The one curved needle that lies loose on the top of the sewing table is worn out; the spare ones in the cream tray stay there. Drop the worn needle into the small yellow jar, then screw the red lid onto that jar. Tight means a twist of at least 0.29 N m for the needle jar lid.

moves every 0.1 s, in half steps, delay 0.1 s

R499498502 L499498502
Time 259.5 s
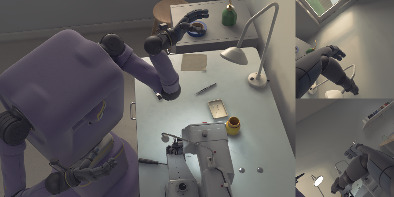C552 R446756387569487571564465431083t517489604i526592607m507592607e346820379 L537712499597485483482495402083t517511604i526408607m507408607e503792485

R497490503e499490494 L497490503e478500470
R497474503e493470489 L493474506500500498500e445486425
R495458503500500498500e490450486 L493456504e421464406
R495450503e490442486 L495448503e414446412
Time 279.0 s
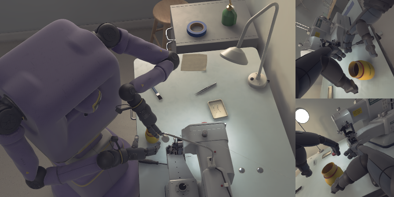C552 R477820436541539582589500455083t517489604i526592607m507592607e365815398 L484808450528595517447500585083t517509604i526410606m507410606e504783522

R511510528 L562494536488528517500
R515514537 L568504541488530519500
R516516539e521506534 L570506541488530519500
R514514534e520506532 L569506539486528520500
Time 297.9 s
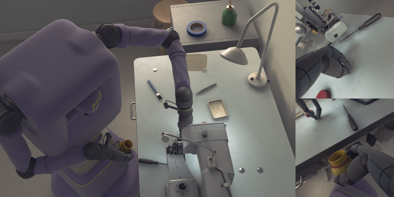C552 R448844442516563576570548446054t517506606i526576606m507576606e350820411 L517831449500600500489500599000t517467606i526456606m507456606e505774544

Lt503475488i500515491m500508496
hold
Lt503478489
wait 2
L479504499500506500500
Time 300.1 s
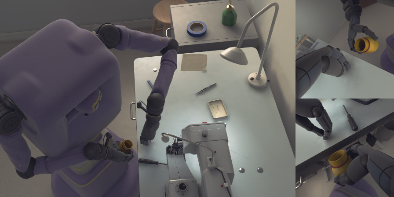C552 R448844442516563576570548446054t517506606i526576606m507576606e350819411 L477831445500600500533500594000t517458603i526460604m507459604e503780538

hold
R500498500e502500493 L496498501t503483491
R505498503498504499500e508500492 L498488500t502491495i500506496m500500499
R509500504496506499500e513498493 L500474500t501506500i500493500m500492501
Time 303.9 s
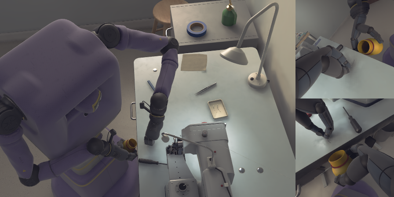C552 R452845443521566572566545440054t517506606i526576606m507576606e357817401 L481831445500600500529500596000t517464605i526458606m507458606e503780538

R500500500 L490504500
R500502500 L484504500
L477504499
L478504501
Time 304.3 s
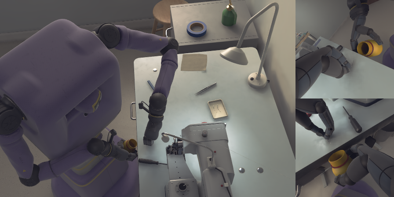C552 R453845443521566572566545440054t517506606i526576606m507576606e357817401 L480831444500600500528500596000t517464605i526458606m507458606e503780538

L478504501
L478504501
Rt501519499 L478504501
L478504501
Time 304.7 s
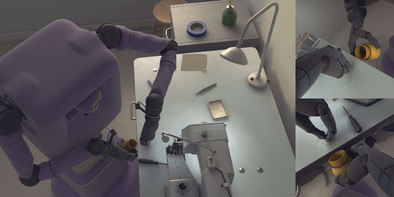C552 R453845443521566572566545440054t517506606i526576606m507576606e357817401 L476831444500600500528500596000t517464605i526458606m507458606e503782537

L478504501
L478504501
L478504501
L478504501
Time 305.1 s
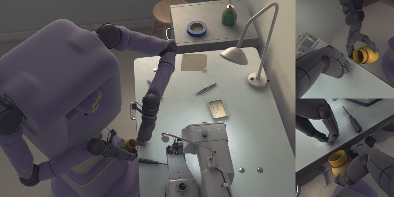C552 R453845443521566572566545440054t518506606i526576606m507576606e357817401 L473831444500600500528500596000t517464605i526458606m507458606e502783536

L478504501
L478504501
hold
hold
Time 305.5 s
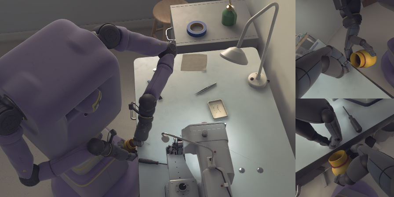C552 R453845443521566572566545440054t518506606i526576606m507576606e357817401 L469831444500600500528500596000t517464605i526458606m507458606e501785535

hold
L495492503t502489495i500506496m500502498
L501480504t501498498i500498499m500495500
L520472507500492500500t500509501i500489501m500490501
L538476511500486500500t500513501i500487501m500487501
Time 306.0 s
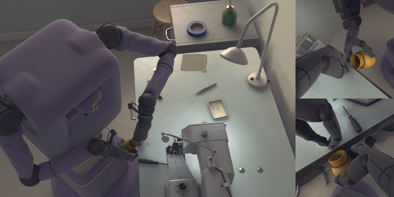C552 R453845443521566572566545440054t518506606i526576606m507576606e357817401 L469830444500600500529500596000t517464604i526456605m507456605e501784536

L549482515500482500500
L553486516500482500500
L545488514500484498500
Rt499519498 L531490509500488498500
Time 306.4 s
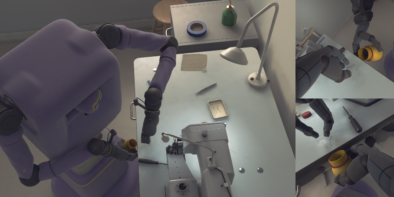C552 R453845443521566572566545440054t518506606i526576606m507576606e357817401 L479826447500600500517500599016t517476605i526444606m507444606e503779541

L516494504500494500500
hold
hold
L498498500
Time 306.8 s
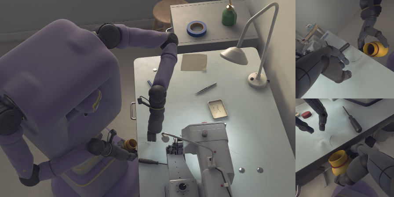C552 R453845443521566572566545440054t517506606i526576606m507576606e357817401 L484825448500600500511500599017t517476605i526443606m507443606e503777543

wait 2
L487506491
L477514481
L477518481
L482518486
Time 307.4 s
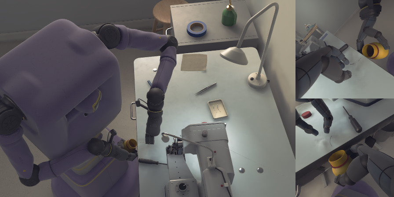C552 R453845443521566572566545440054t517506606i526576606m507576606e357817401 L481827446500600500511500599017t517476605i526443606m507443606e502780541

L490518494
L496516499
L496510501
hold
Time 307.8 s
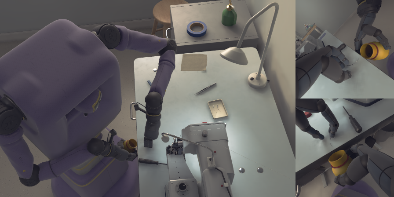C552 R453845443521566572566545440054t517506606i526576606m507576606e357817401 L480831444500600500511500599017t517476605i526444606m507444606e501783539

hold
L499500506
L501500512m500499501
L504500516
L504502517
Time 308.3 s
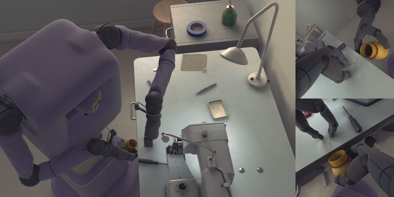C552 R453845443521566572566545440054t517506606i526576606m507576606e357817401 L480831445500600500511500599017t517476605i526443606m507443606e501782540

L502502518
L502500516
L500496510
L503490503
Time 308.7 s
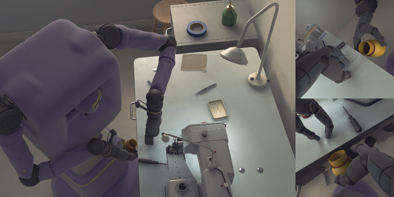C552 R453845443521566572566545440054t517506606i526576606m507576606e357817401 L481831448500600499511501599018t517476605i526443607m507443607e501781543

L509486502
L517488504
L522494507
L522496507
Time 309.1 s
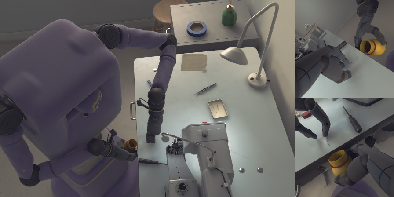C552 R453845443521566572566545440054t517506606i526576606m507576606e357817401 L483829449500600500511500599018t517476605i526443607m507443607e502779544

L514498505
hold
hold
hold
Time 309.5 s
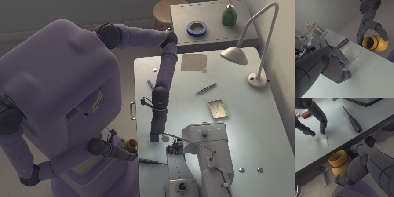C552 R453845443521566572566545440054t517506606i526576606m507576606e357817401 L487829450500600500511500599018t517476605i526443607m507443607e502777545

R499498504e507496488 L494502491
R498498507e513492476 L492506483
R496498507e515490470 L491508488
R496496509e517488469 L489506499
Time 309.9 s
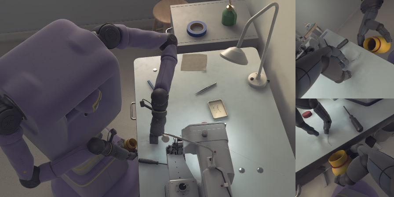C552 R453845444521566572566545440054t517506606i526576606m507576606e358816399 L486830448500600500511500599018t517476605i526443607m507443607e502779544

R499496511e519486469 L485504506
R498498509e521486468 L483502508
R496498509e523484468 L484502510
R496498507e523484470 L484502510
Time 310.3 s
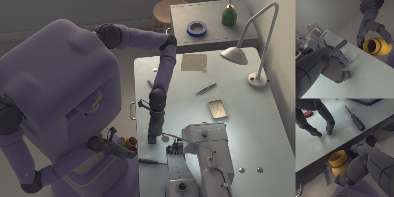C552 R453845446521566572566545440054t517506606i526576606m507576606e362814392 L484831448500600499511501599017t517476605i526444606m507444606e501780544

Re516488480 L484502510
L482502511
R498496500 L482502511m500499500
L484502510
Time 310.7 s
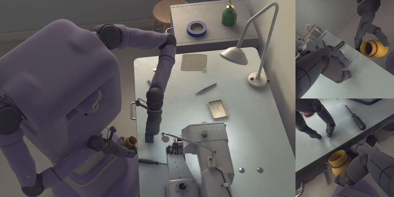C552 R452845447521566572566545440054t517506606i526576606m507576606e365811388 L481831450500600499511501599017t517476605i526444606m507444606e501780545

hold
hold
hold
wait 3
R499498504e514492488
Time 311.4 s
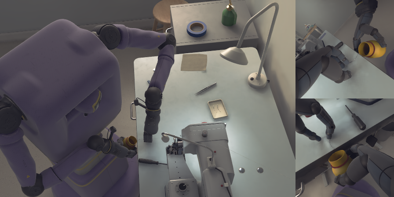C552 R452845447521566572566545440054t517506606i526576606m507576606e365811388 L479831451500600499511501599018t517476605i526443606m507443606e500780546

R498496509e523484478 L495502503m500499501
R500496508e529480474 L491502504
R498496507e529480474 L487502507
R499498504e519486483 L487502507e502498500
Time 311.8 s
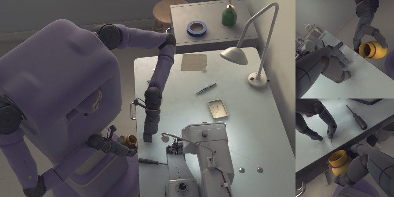C552 R453845448521566572566545440054t517506606i526576606m507576606e368809384 L479831451500600499511501599018t517476605i526443606m507443606e500780546

L487502507e502496500
L485502506
L485502506
L485502506
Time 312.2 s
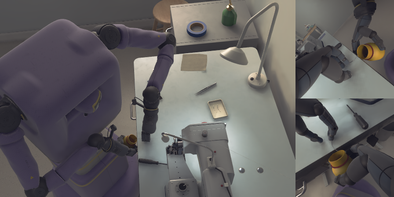C552 R453845449521566572566545440054t517506606i526576606m507576606e371807382 L477831452500600499511501599018t517476605i526443606m507443606e500780546

L487502507
hold
L495502503
hold
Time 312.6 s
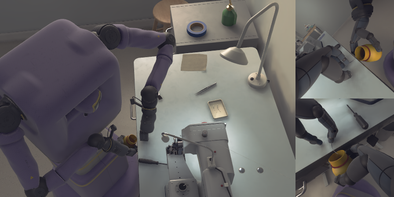C552 R453845449521566572566545440054t517506606i526576606m507576606e371807382 L475831453500600499511501599018t517476605i526443606m507443606e500780547

hold
hold
R497496505e517486486 L491502504
R496496507e536470471 L487502505
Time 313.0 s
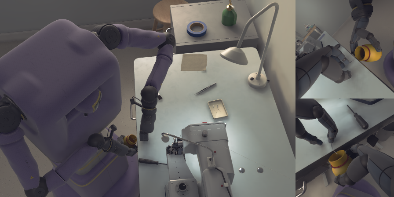C552 R453845449521566572566545440054t517506606i526576606m507576606e371807382 L475831453500600499511500599018t517476605i526443606m507443606e500780547

R498496509500498500500e553456464 L487502505
R498498507e557450465 L487502505
Re538464478 L485502506
L485502506
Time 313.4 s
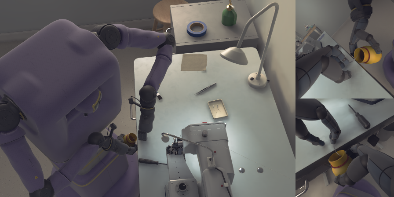C552 R453844451520566572566545440054t517506606i526576606m507576606e380799376 L473831453500600499511501599018t517476605i526443606m507443606e499781547

R496498501 L485502506
L485502506
L485502508
L485502508
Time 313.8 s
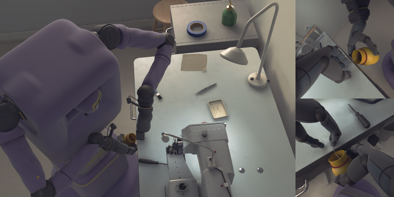C552 R452845451520566572566545440054t517506606i526576606m507576606e382797375 L471831454500600499511500599018t517476605i526443606m507443606e499782547

L485500506
L485500506
L487500505
L487500505
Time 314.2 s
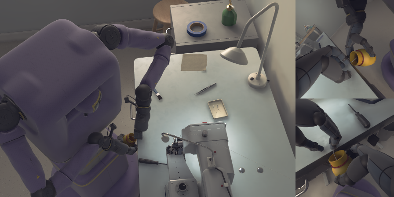C552 R452845451520566572566545440054t517506606i526576606m507576606e382797375 L468831455500600500511500599018t517476605i526443607m507443607e498782548

Rt501518499
hold
hold
R485496489502496500500 L509486502500498500500t500512500i500488500m500485500
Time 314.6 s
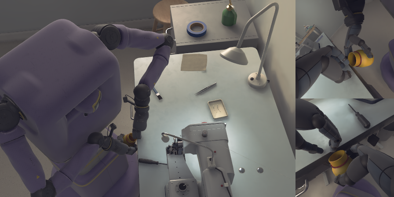C552 R452845451520566572566545440054t518506606i526576606m507576606e382797375 L467831455500600500511500599018t517476605i526443607m507443607e498783548

R470494477506492501500 L524470504500496498500t500524500i500477500m500474500
R459490467506492501500 L546462503501492496500t500528500i500473500m500470499
R455484466504494499500 L563464505501486494500m500481499
R454478470503496495500 L576466506500480490500i500491499
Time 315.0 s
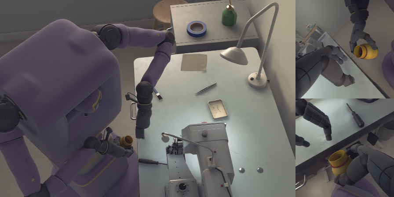C552 R447844446517564575569547445054t518506606i526576606m507576606e376795369 L473826456501600500508500600060t517497606i526421607m507421607e500779549

R459472477501498489500e426508485 L578466508500476490500
R477474489502498485500e407544523 L564472507500474492500m500499500
R491478496504498483500e401562551 L545480507499476494500
R495482497504498483500e412556561 L536484505499478494500
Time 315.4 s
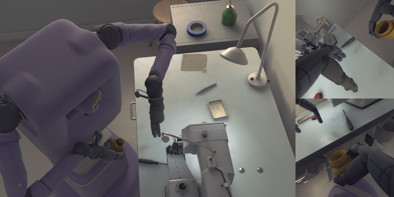C552 R439839441519561576573543447054t518506606i526576606m507576606e361797367 L489820457508600500491500600079t517507605i526412606m507412606e501772553

R497480497503498479500e423546562 L543482506498474492500
R498474499502496473500t499519499e433532556 L549480508498468492500
R496472499503496470500e445518542 L552478510498464492500
R496470499503496470500e455508527 L552478510498462492500
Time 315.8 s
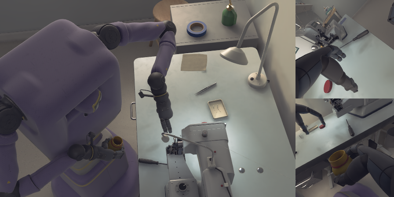C552 R439834441527556578581531450054t518506606i526576606m507576606e343807380 L499816459512599501471503596079t517507605i526412606m507412606e501770555

R498472499503496470500e465502517 L554478509496462493500
R498472500505496470500e470500513 L554478509498464492500
R500472502505496472500e479500513 L551478508498464492500
R505472503504496472500e486502512 L549482507496464493500
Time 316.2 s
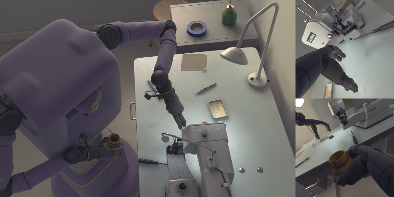C552 R439828441536547581587514453054t517506606i526576606m507576606e335808385 L511812461516599503446507584079t517507605i526412606m507412606e501769555

R529476507503496477500e515514519 L542490504497466497500
R559486512503498487500e549530531 L535498502497468503500
R578494516e570534541 L531502501495468505500
R582498517500500498500e575532547 L527506500496470507500
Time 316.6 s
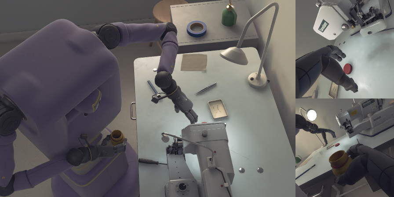C552 R446823442540539583590500456054t517506606i526576606m507576606e338811390 L521810462516599504426509566079t517507605i526412606m507412606e502771552

R582498517e576526549 L524506498496470507500
R580500517e579516538 L524508498496470507500
R578500516e580506524 L524508498496472507500
R574500515e577498518 L524508498496472507500
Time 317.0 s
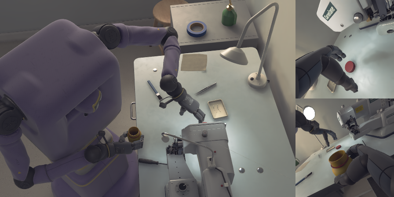C552 R464824446541539583590500456054t517506606i526576606m507576606e354817399 L527812462509600504412506547079t517507605i526412606m507412606e503774548

R558506510 L522506497496472507500
R543514508 L520506497496472507500
R530520503 L516506498497478505500
R521516501 L512502499497484503500
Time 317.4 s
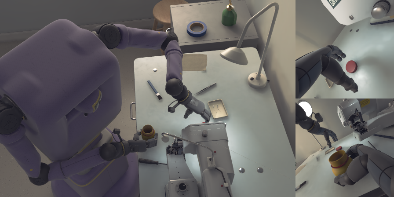C552 R478826448541539583590500456054t517506606i526576606m507576606e368816402 L532814461502600501404502527079t517507605i526412606m507412606e503777543

R511510501 L506500499499490502500
L500498500
hold
hold
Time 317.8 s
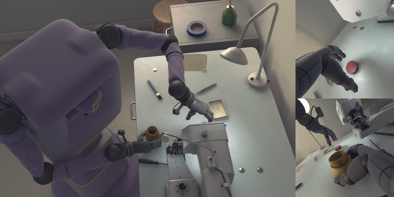C552 R482829448541539582590500456054t517506606i526576606m507576606e371815402 L534815461500600500402500519079t517507605i526412606m507412606e503779541

Rt500517499i500488499m500494500 L510510500t500498500i500503500m500503500
Rt500508500i500495500m500497500 L524524498t500497501m500502501
Rt500499500i500501500m500501500 L529536499t500492502i500506501m500504501
Rt500497500i500502500m500502500 L526540498t500499500i500501500m500501500
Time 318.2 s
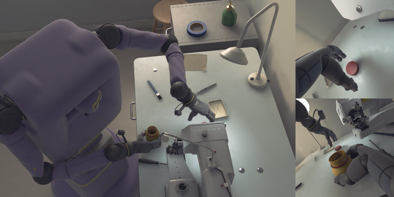C552 R482829448541539582590500456055t517505606i526576607m507576607e371815402 L537818461500600500402500519076t517505606i526414606m507414606e503779541

Rt500496500i500504500m500504500 L516538498t500501499
Rt500491500i500508500m500509500 L506532501
L498528500i500499500m500499500e498506499
Rm500505500 L496524501
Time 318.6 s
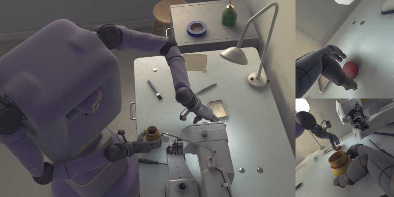C552 R482829448541539582590500456066t517500606i526581607m507581607e371815402 L541827460499600500402499519073t517504606i526415607m507415607e501782540

Rt500499500m500501500 L498512500
hold
hold
hold
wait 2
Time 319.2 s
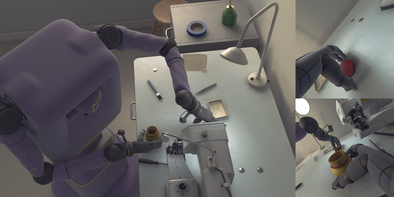C552 R481829448541539582590500456075t517495606i526585607m507585607e371816402 L541830460500600500402500519075t517505605i526415607m507415607e501783540

L498496499
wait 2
L498496500
hold
Lt500494500i500505500m500505500
hold
Lt500494500i500505500m500505500
Lt500495500i500505500m500505500
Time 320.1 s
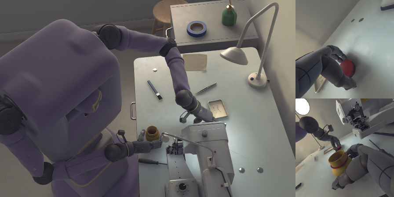C552 R482829448541539582590500456075t517495606i526585607m507585607e371816402 L541830460500600500402500519065t517499606i526419607m507419607e501783540

Lt500494500i500505500m500505500
Lt500494500i500505500m500505500
Lt500495500i500505500m500505500
Lt500495500i500505500m500505500
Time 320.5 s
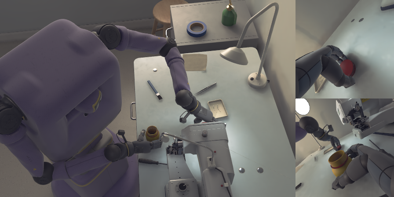C552 R482829448541539582590500456075t517495606i526585607m507585607e371816402 L541830460500600500402500519053t517493605i526424607m507424607e501783540

Lt500496500i500505500m500505500
Lt500501500i500505500m500500499
Lt500496500i500503500m500501500
Lt500484498i500509498m500504499
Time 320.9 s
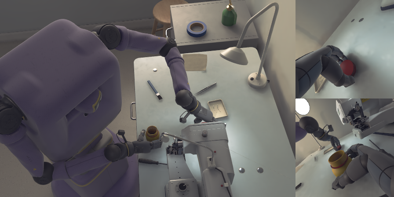C552 R482829448541539582590500456075t517495606i526585607m507585607e371816402 L541830460500600500402500519049t517492606i526428607m507428607e501783540

Lt501474496i500516497m500508499
Lt502473495i500518496m500509499
Lt502473494i500520495m500511498
hold
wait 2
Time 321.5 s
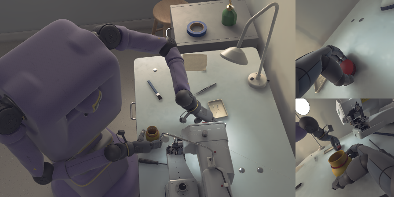C552 R481829448541539582590500456075t517495606i526585607m507585607e371816402 L541830460500600500402500519045t517489606i526429606m507429606e501783540

hold
L494476499
L489454499
L481434498
L470424497500496500500
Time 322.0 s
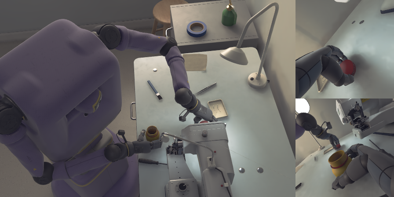C552 R482829448541539582590500456075t517495606i526585607m507585607e371816402 L540826460500600500402500519044t517489606i526429606m507429606e502781540

L450430490500490500500
L428444483500482500500
L408460479502476500500e502520448
L404472478501474498500e501524436
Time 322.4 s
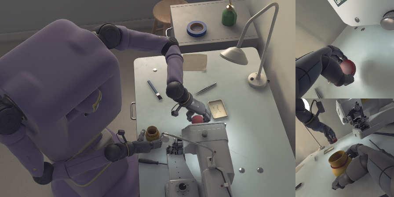C552 R481829448541539582590500456075t517495606i526585607m507585607e371816402 L530812458500600500401500512044t517489606i526429606m507429606e503781537

L421480480500478498500e509504444
L443486485500484500500e531458459
L454490489500488502500e545422464
L459490492500488500500e542416463
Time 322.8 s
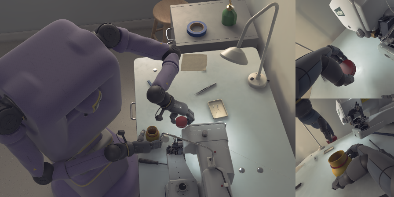C552 R481829448541539582590500456075t517495606i526585607m507585607e371816402 L513808454500600500400500496044t517489606i526429606m507429606e506779526

L455490493500486500500e532420453
L444488489500482502500e525414434
L433486488500478500500e517414418
L436490489502478500500e506432416
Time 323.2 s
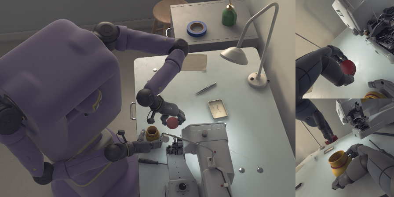C552 R482829448541539582590500456075t517495606i526585607m507585607e371815402 L503806452500600499401500485044t517489606i526429606m507429606e514761515

L446496491502478500500e496456427
L457504494500476500500e492474440
L465508498500478500500e491488455
R498498500 L469510499500482500500e491496463
